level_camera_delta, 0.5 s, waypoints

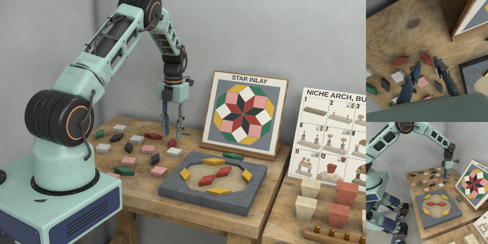R -25 593 1389, 0 100 0, 87 0 -49, 42. Base. Camera 652, 1 37 93, 100 -2 0

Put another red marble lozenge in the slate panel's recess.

R500521500500500500500 B500500500
